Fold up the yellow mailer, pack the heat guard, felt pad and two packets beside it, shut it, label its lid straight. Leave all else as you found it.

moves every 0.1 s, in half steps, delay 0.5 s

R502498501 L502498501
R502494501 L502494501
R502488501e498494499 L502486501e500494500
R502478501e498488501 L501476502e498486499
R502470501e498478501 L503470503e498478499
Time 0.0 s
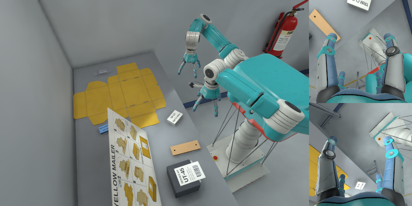C548 R542687483500600500542500409126t500427623i572500623m500572623r428500623e567647549 L552675401499600501458499591126t500573623i573500623m500427623r427500623e603634351

R502462501e498470499 L502462501e500470500
R502452501e498464499 L502454499e501464502
R502446501e498462499 L502446501e503460505
R502446501e498462499 L501446502e503460505
R502452501e498462499 L502452501e501460502
R502454501e500462500 L502454501e501460502
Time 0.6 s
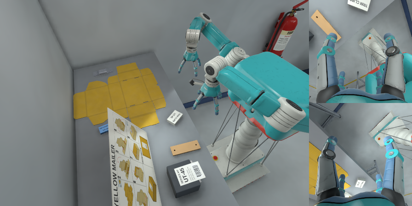C548 R542683483500600500542500409126t500427623i572500623m500572623r428500623e566644549 L553670402499600501458499591126t500573623i573500623m500427623r427500623e603632351

R502454501e500462500 L502454501e501460502
R502458501e500462500 L502458501e502462501
R500458500e500464500 L500458500e502462501
R500458500e498464499 L500458500e499464502
R502460501e499464502 L502460501e500464500
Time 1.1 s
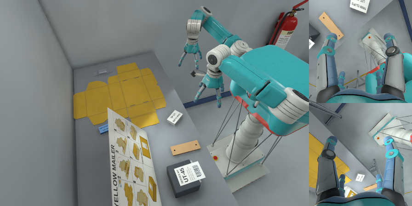C548 R542670483500600500542500409126t500427623i572500623m500572623r428500623e566634549 L553657402499600501458499591126t500573623i573500623m500427623r427500623e604621352

R502456501e500464500 L502456501e500462500
R502456501e498464499 L502456501e502462501
R502458501e500464500 L502458501e500462500
R502458501e499464502 L500458500e500462500
R502454501e498462499 L500456500e499460502
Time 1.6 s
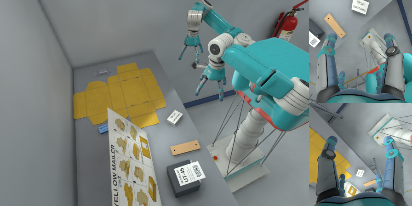C548 R542659483500600500542500409126t500427623i572500623m500572623r428500623e565623549 L553646401499600501458499591126t500573623i573500623m500427623r427500623e604610353

R502458501e500462500 L502456501e500460500
R502458501e500464500 L502458501e500462500
R500458500e498466499 L502458501e500462500
R500458500e498466499 L502458501e500464500
R502460501e498466499 L501460502e498464499
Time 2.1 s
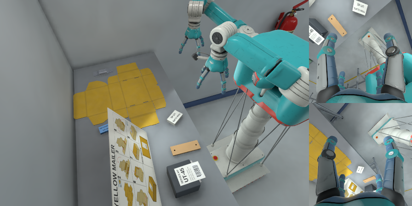C548 R542648483500600500542500409126t500427623i572500623m500572623r428500623e565613549 L553635401499600501458499591126t500573623i573500623m500427623r427500623e604600353

R502458501e498464501 L501458502e498462499
R502454501e498462499 L502454501e500458500
R502456501e498464499 L502456501e500460500
R502460501e498468501 L502460501e499464498
R502464501e498466501 L502464501e497466495
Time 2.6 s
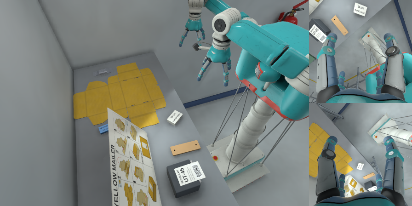C548 R541637483500600500542500409126t500427623i572500623m500572623r428500623e564603548 L552624401499600501458499591126t500573623i573500623m500427623r427500623e604590353

R502472501e499472502 L502472501e497472495
R502482501e498486501 L502482501e499484498
Re498496499
hold
hold
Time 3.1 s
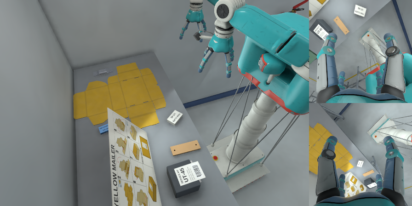C548 R542626483500600500542500409126t500427623i572500623m500572623r428500623e563594548 L553614401499600501458499591126t500573623i573500623m500427623r427500623e604579354

hold
hold
L501496502502500501500
L502500507504502499500
L502502513511502499500
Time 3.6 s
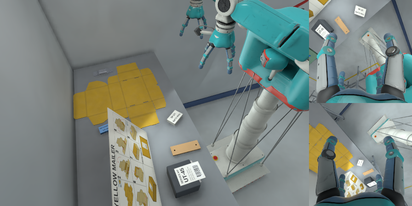C548 R542623483500600500542500409126t500427623i572500623m500572623r428500623e563590548 L552610401500600501458499591126t500573623i573500623m500427623r427500623e604575353

L502504523515502500500
L502506530521504500500e498508491
L502508536525504499500e499510487
L503506542532504499500e498514485
L505504549538502498500e497518480
L506500554543502496500e495522480
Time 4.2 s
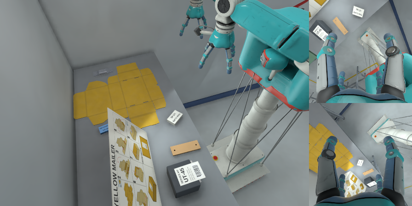C548 R542623483500600500542500409126t500427623i572500623m500572623r428500623e563590548 L553611403500600505459496591126t500573623i573500623m500427623r427500623e603576352

L506492558547500495500e496524478
L506484560552496494500e496526476
L506476560556494493500e497528474
L503466557560490492500e498532470
L498456551563486491500e498534470
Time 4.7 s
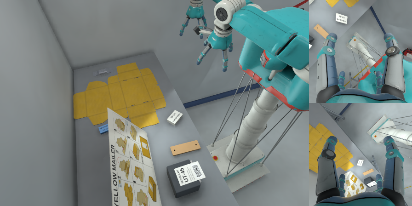C548 R542623483500600500542500409126t500427623i572500623m500572623r428500623e563590548 L553613414502595530462473588126t500573623i573500623m500427623r427500623e603579349

L492446541564482487500e500536471
L485440531565478485500e500540471
L474436518564472481500e502542470
L465436500565466477500e505542466
L454442485564462472500e507544467
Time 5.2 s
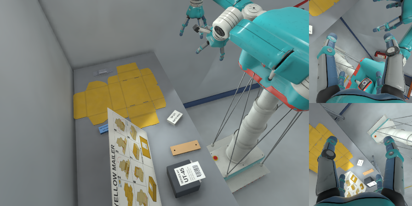C548 R542623483500600500542500409126t500427623i572500623m500572623r428500623e563590548 L554608431504569572456437564126t500573623i573500623m500427623r427500623e602586343

L445450468561458469500e506546471
L435464450556454464500e508546471
L431484435551452458500e511550470
L428506423546450455500e513550470
Re501498498 L431530414543448450500e516548471
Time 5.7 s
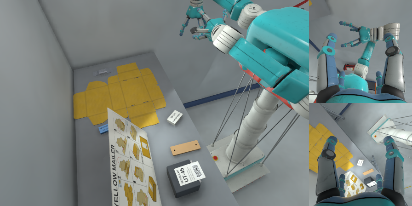C548 R542623483500600500542500409126t500427623i572500623m500572623r428500623e563590548 L548591438490517598436424507126t500573623i573500623m500427623r427500623e602596335

L438554410536450446500e518548472
L448578406529450442500
L464598409523452440500e519544476
L480618411521454435500e521544477
L497630416515458432500e523546479
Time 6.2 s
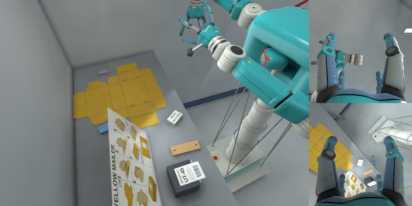C548 R542622483500600500542500409126t500427623i572500623m500572623r428500623e563589549 L529584423448481583426461445126t500573623i573500623m500427623r427500623e605608327

L518634422511462430500e525540478
L537638427507466431500e524536480
L554636436505468433500e524532482
L568630444501472432500e523532486
L581616450498476435500e522530488
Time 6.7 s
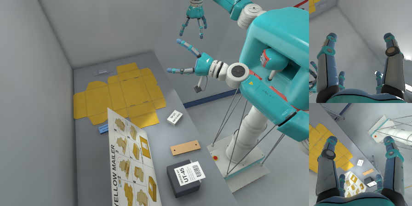C548 R542623483500600500542500409126t500427623i572500623m500572623r428500623e563590548 L515608397412503547454516413126t500573623i573500623m500427623r427500623e611621319

L593606458497480437500e525530486
L598594463496484441500e525526486
L599578468493488444500e522524490
L597564472492492448500e519522491
L594552475493494452500e519520493
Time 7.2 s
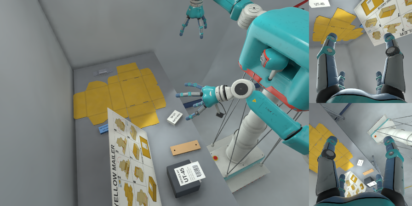C548 R542622483500600500542500409126t500427623i572500623m500572623r428500623e563590548 L526646377420556522501537407126t500573623i573500623m500427623r427500623e617631314

L586540477494496457500e516516494
L579532477493496460500e516516494
L568524480493496467500e514514496
L557516483493496473500e512510495
L548512486494496477500e509508496
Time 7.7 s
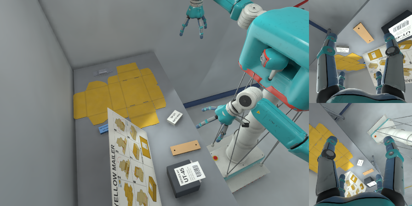C548 R542623483500600500542500409126t500427623i572500623m500572623r428500623e563590548 L553672367459591509531524408126t500573623i573500623m500427623r427500623e624638311

L536508490497496482500e507506498
L525504493497498489500e504504499
L514500496
L506498500499500498500
hold
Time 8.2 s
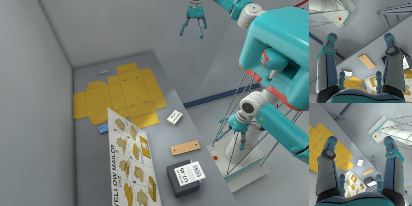C548 R542622483500600500542500409126t500427623i572500623m500572623r428500623e563589548 L574681361491600503540506408126t500573623i573500623m500427623r427500623e628642309

hold
hold
hold
hold
L502496501
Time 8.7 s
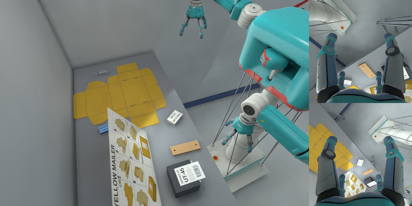C548 R542622483500600500542500409126t500427623i572500623m500572623r428500623e563589548 L580682359500600500542500409126t500573623i573500623m500427623r427500623e630643308

hold
L502496501
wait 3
R502498499498498499500
R506502493495496496500
R511506484492492491500
R515508475487488486500
R521510464482484482500
R525510457476480481500
R529510450473480478500
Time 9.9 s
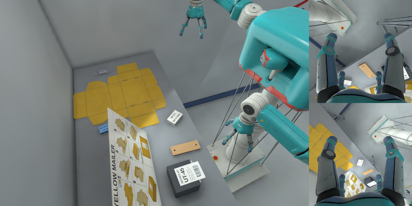C548 R542623482500600500542500409126t500427623i572500623m500572623r428500623e563589549 L580682359500600500542500409126t500573623i573500623m500427623r427500623e629643308

R535508443468480474500
R538504434461478470500e488514492
R539496430455480468500e490512493
R536488425449484469500e488516492
R531480421445490468500e486522492
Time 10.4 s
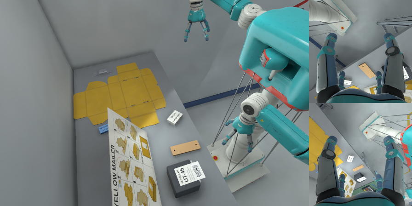C548 R546625474514598487552481417126t500427623i572500623m500572623r428500623e561592548 L580682359500600500542500409126t500573623i573500623m500427623r427500623e629643308

R521472421441498467500e486526492
R508466419439506466500e484530489
R489464422441514467500e484530489
R470466423442524469500e485528487
R448472427448536471500e486534490
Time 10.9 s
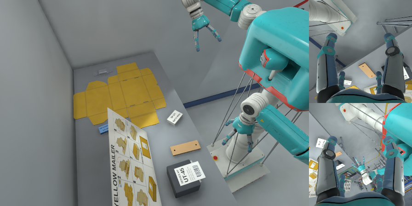C548 R556626455543580458555440442126t500427623i572500623m500572623r428500623e557596545 L580682359500600500542500409126t500573623i573500623m500427623r427500623e629643308

R427488434456548471500e487538488
R406508444466556474500e490540493
R392536455480562476500e491542489
R389566466494566477500e489542487
R392594478510564480500e491546487
